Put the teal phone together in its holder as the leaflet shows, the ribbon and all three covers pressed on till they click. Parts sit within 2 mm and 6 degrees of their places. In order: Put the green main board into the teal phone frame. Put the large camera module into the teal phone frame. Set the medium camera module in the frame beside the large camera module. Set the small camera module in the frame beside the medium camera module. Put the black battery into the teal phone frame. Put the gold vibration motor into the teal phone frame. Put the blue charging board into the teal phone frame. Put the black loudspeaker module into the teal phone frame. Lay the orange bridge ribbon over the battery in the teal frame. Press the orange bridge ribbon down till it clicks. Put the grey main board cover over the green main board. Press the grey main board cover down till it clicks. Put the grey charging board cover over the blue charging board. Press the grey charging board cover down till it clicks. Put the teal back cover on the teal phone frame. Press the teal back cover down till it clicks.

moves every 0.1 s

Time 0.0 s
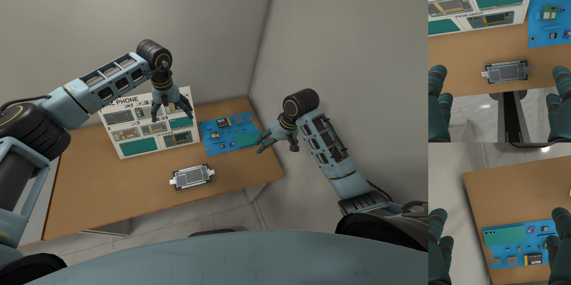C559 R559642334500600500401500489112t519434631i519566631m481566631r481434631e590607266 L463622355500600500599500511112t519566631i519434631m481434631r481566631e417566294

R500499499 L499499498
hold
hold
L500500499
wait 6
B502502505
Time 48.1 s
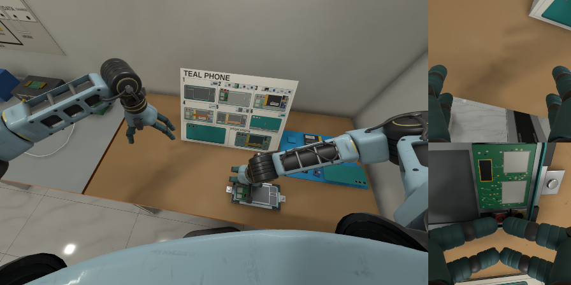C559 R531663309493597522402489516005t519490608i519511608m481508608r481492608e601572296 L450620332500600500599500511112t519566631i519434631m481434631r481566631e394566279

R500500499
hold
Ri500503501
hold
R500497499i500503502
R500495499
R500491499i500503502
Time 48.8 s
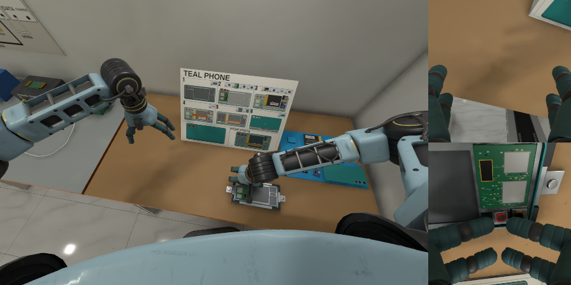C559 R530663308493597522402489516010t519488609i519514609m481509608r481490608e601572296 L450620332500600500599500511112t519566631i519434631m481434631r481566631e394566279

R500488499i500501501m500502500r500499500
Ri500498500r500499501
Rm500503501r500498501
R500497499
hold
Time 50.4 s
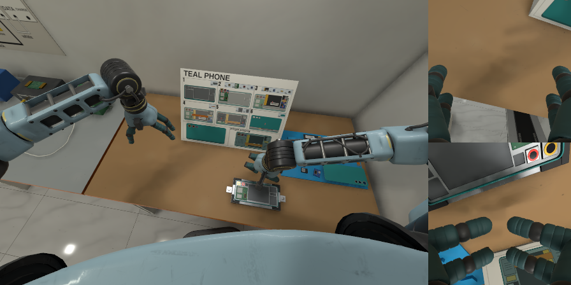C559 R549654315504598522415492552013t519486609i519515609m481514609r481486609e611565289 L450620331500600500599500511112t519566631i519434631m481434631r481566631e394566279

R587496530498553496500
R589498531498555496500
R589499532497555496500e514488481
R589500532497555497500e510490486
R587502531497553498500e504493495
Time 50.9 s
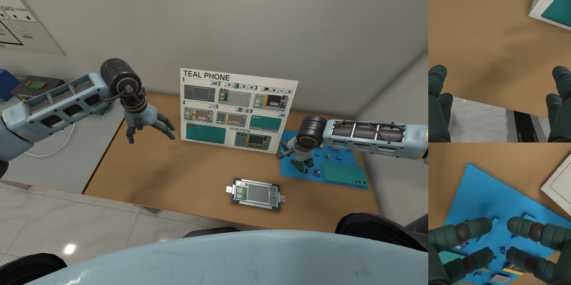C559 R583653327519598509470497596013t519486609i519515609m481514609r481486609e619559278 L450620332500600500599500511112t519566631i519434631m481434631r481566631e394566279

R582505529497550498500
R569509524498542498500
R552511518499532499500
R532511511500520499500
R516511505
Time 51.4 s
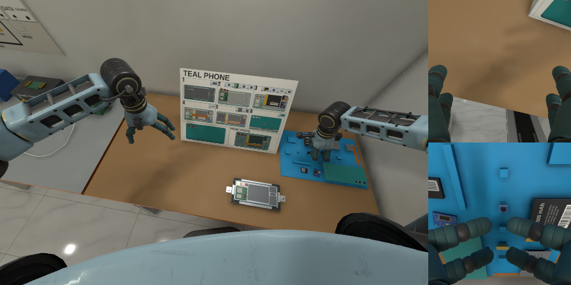C559 R606657335521598496518500598013t519486609i519515609m481514609r481486609e618560278 L450620331500600500599500511112t519566631i519434631m481434631r481566631e394566279

R506508502500504499500
R501506500
hold
hold
hold
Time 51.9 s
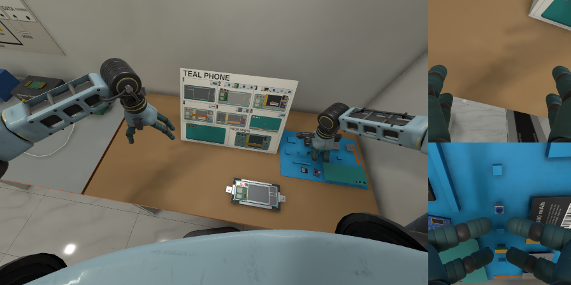C559 R607659335522597495520500598013t519486609i519515609m481514609r481486609e617561280 L450620331500600500599500511112t519566631i519434631m481434631r481566631e394566279

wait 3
R499499499
hold
hold
R499501499
R499503499501499500500
R499507499
R500510499501499499500
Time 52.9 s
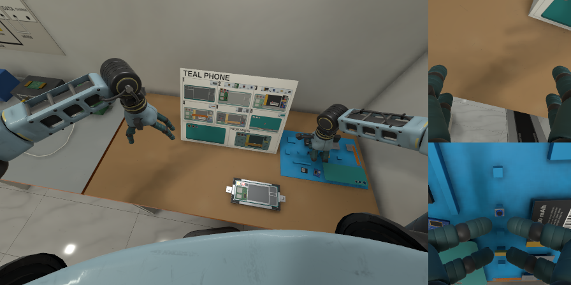C559 R607661335522597496519500598013t519486609i519515609m481514609r481486609e617561280 L450620331500600500599500511112t519566631i519434631m481434631r481566631e394566279

R500510499
R500509498
hold
hold
hold
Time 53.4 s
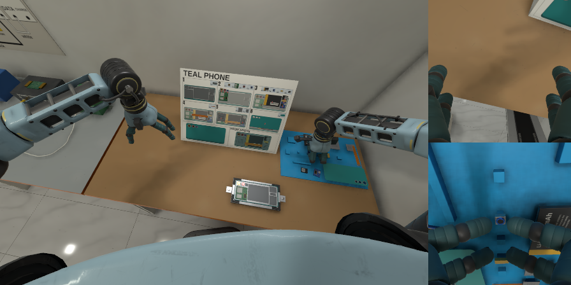C559 R607664335523597496519500598013t519486609i519515609m481514609r481486609e616563281 L450620331500600500599500511112t519566631i519434631m481434631r481566631e394566279

hold
Rt500505500i500495500m500495500r500505500
hold
Ri500495500
Rt500505500i500495500m500495500r500505500
Rt500505500i500495500m500495500r500505500
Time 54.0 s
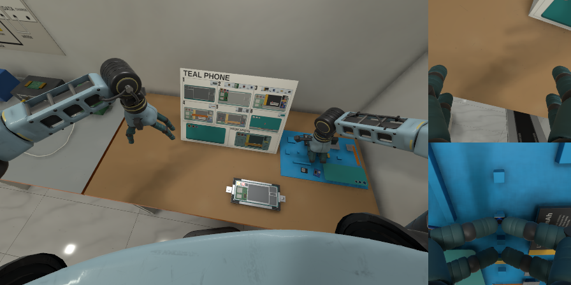C559 R607664335523597496519499598002t519491609i519510609m481509609r481491609e616563281 L450620331500600500599500511112t519566631i519434631m481434631r481566631e394566279

Rt500505500i500495500m500495500
Rt500500499i500498498m500500499r500500499
Rt500502497i500496496m500498497r500502497
R500500500i500495495
R500497500t500504497i500494496m500496497r500504497
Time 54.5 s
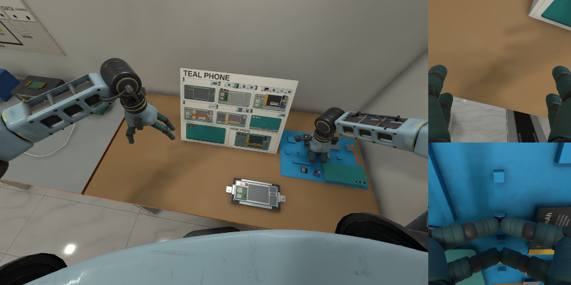C559 R607664335523597496519500598000t519492609i519508609m481507608r481493608e616563281 L450620331500600500599500511112t519566631i519434631m481434631r481566631e394566279

R499494499t500504498
R499490499t500503499i500496498m500498500r500502500
R499487499t500502499i500497498m500499500r500501500
R500486499
R500489499
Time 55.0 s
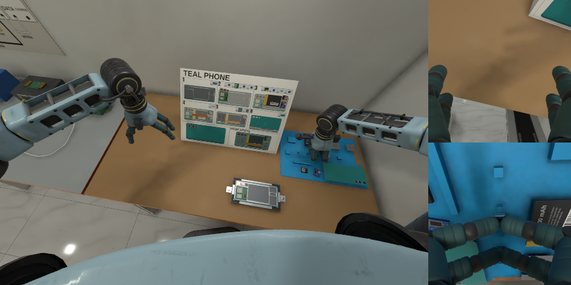C559 R607660335523597496519499598000t519492609i519509610m481507608r481493608e617561280 L450620331500600500599500511112t519566631i519434631m481434631r481566631e394566279

R500493499
hold
hold
hold
R499497499
R498495498
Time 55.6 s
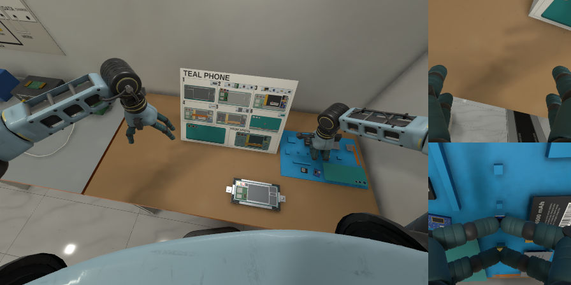C559 R607659335523597496519499598000t519492609i519509610m481507608r481493608e618561279 L450620331500600500599500511112t519566631i519434631m481434631r481566631e394566279

R491491495
R481488490501500501500
R463486482502499502500
R446486474504499503500
R431489467505499504500e502496498
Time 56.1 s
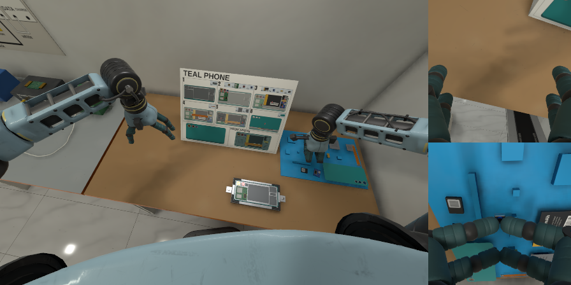C559 R595654330521598499518497598000t519492609i519509610m481507608r481493608e619559277 L450620331500600500599500511112t519566631i519434631m481434631r481566631e394566279

R423492462505499505500
R418495460505499505500t500503498i500495497m500498498r500502498
R416498459505499505500m500497498r500503498
R415500459506499505500i500494496
R416501459506500505500t500504498m500496498r500504498
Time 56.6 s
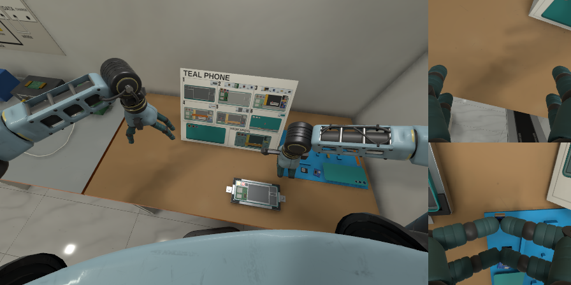C559 R564653316516599507517490598000t519492609i519509610m481506608r481494608e617562281 L450620332500600500599500511112t519566631i519434631m481434631r481566631e394566279

R418506460506500505500t500503498i500495496m500497498r500503498e467524535
R423510462505500505500i500494496
R437515468504499505500t500504497m500497498r500503498
R453518475503499504500
R472518483
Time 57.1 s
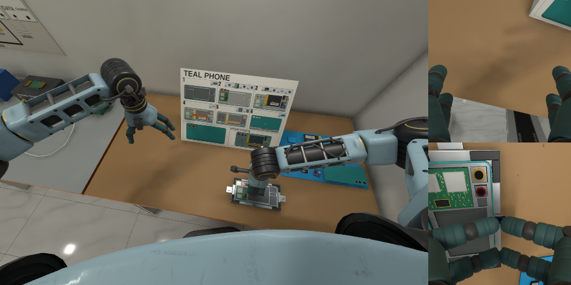C559 R539658304511599513517485597000t519492609i519509610m481506608r481494608e604572293 L450620331500600500599500511112t519566631i519434631m481434631r481566631e395566279

R486516489
R496511494t500503498i500495496
R500507496t500502498i500496497m500499499r500501499
Rt500502499r500501500
hold
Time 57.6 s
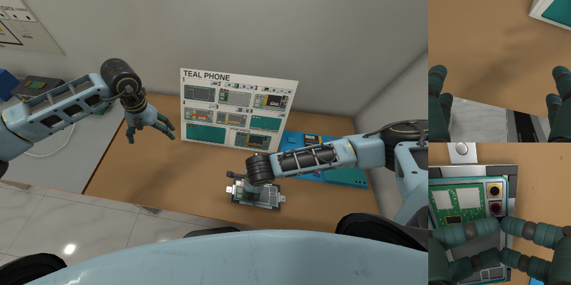C559 R537662302510599513517485597000t519492609i519509610m481507608r481493608e601575294 L450620331500600500599500511112t519566631i519434631m481434631r481566631e394566279

hold
R500500499
hold
hold
hold
hold
R501500499
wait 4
R501501498501500501500
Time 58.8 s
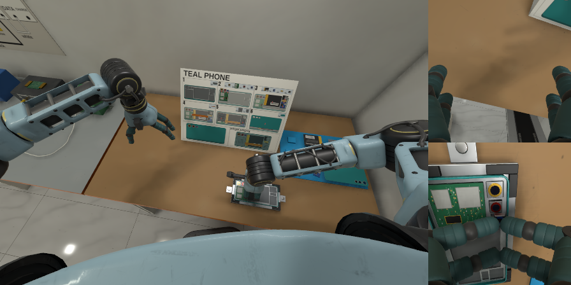C559 R537662302509599513517485597000t519492610i519509609m481507608r481493609e601576294 L450620332500600500599500511112t519566631i519434631m481434631r481566631e394566279

R502502497
R502503496501500502500
R502503496
R502502497
R502502497499500499500
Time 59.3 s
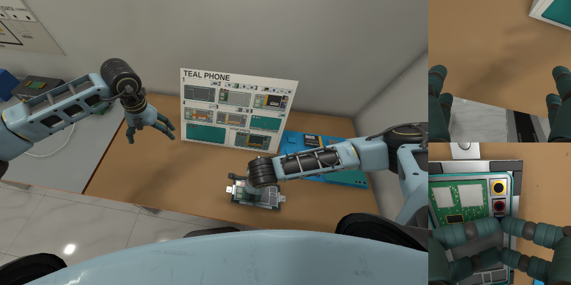C559 R538663301508599514518485597000t519492610i519509609m481507608r481493609e602576292 L450620332500600500599500511112t519566631i519434631m481434631r481566631e394566279

R501501498495501495500
R500500499490501490500
R499499501488501488500
R499499501488500489500e478500517
R499499500492500493500
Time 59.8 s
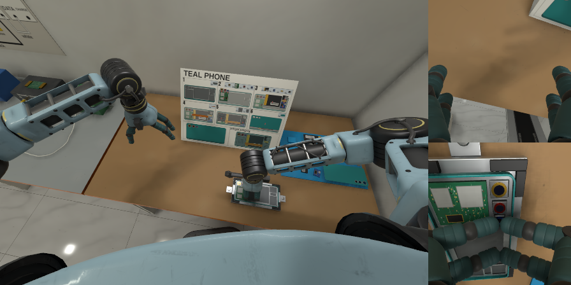C559 R538663301519598502517494598000t519492610i519508609m481507608r481493609e597577296 L450620332500600500599500511112t519566631i519434631m481434631r481566631e395566279

Ri500498499m500499499r500501499
Rt500501499i500499500m500499500
Rt500499500i500501501m500501500r500499500
Rt500497500i500504501m500503500r500496500
Rt500496500i500505501m500504500r500496500
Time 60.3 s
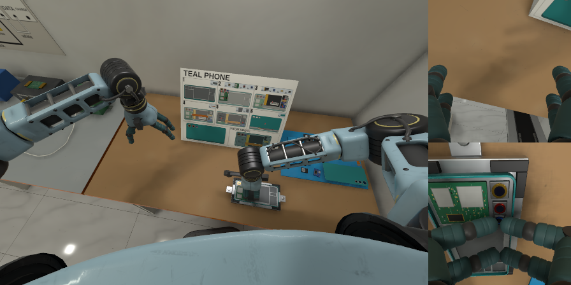C559 R538663301521598500517497598002t519490610i519509609m481508609r481492609e595576298 L450619332500600500599500511112t519566631i519434631m481434631r481566631e394566279

hold
Ri500504501
Rt500498500i500504501
hold
R500498499i500504502
R500495499
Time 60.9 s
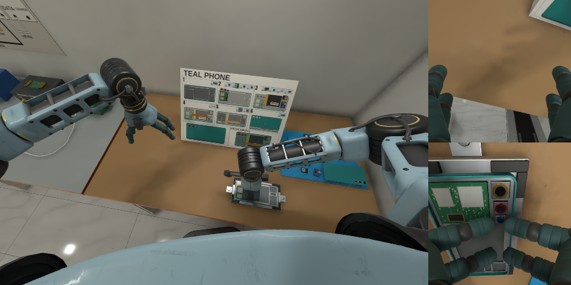C559 R538663301521598500517496598009t519487609i519513608m481511609r481489609e595576298 L450620332500600500599500511112t519566631i519434631m481434631r481566631e394566279

R500491499t500499501
R501488499
R501490499t500501500i500499500m500501500r500499500
Ri500498499
R500497499
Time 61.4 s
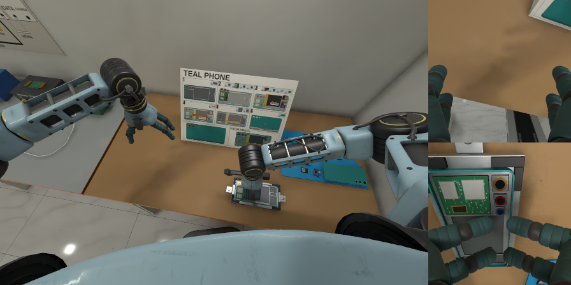C559 R538659301521598500517496598010t519488609i519514610m481512609r481489609e596575298 L450619331500600500599500511112t519566631i519434631m481434631r481566631e394566279

Ri500498499
hold
Ri500499500
hold
R500497499
R501494500t500494499i500506500m500506500r500494500
R507489503t500485502i500515503m500516503r500484503
R516485507500500501500t500479508i500522508m500522508r500478508
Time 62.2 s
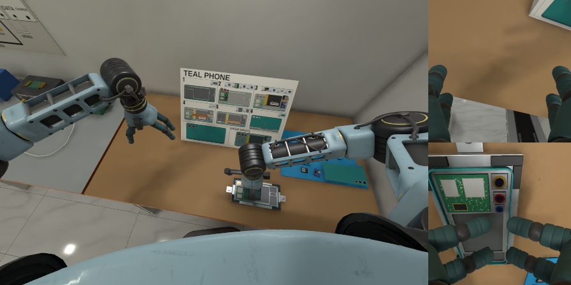C559 R538658301521598500517497598018t519483609i519517610m481516609r481484609e597574298 L450620331500600500599500511112t519566631i519434631m481434631r481566631e394566279

R532482515500500502500t500483508m500518508r500482508
R548481523500500504500
R564485532500500505500i500505502
R574490539500500506500
R578495544500500506500
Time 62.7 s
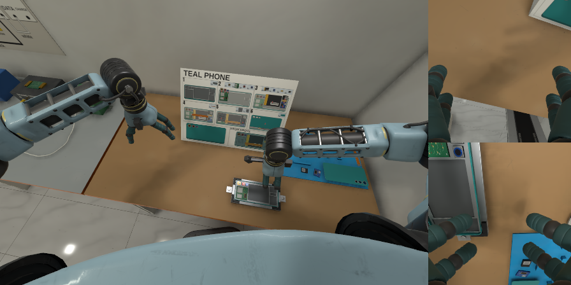C559 R556652310516599499517498599052t519466617i519534617m481534617r481466617e612565287 L450619331500600500599500511112t519566631i519434631m481434631r481566631e394566279

R580497548500500506500e528478465
R579499550501500506500e519482474
R578499553501499506500
R576499555501499506500
R574500556501499506500
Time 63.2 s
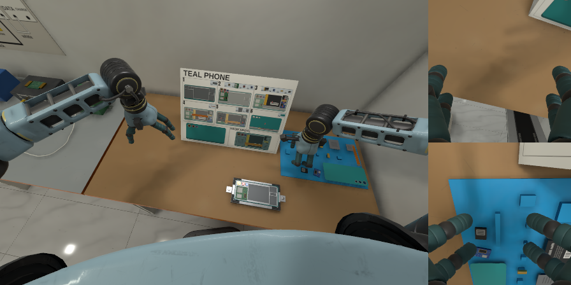C559 R586652330507600499517500599052t519466617i519534617m481534617r481466617e620558276 L450619332500600500599500511112t519566631i519434631m481434631r481566631e394566279

R569503555501500505500
R562507552501500505500
R548511542501500504500
R533513531
R519514518
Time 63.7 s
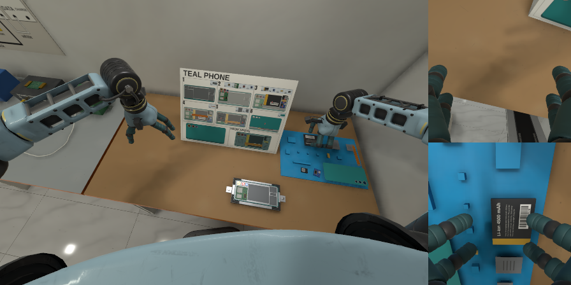C559 R608655348500600499517501599052t519466617i519534617m481534617r481466617e616561283 L450619331500600500599500511112t519566631i519434631m481434631r481566631e394566279

R508513508
R502511502
hold
hold
R499501499
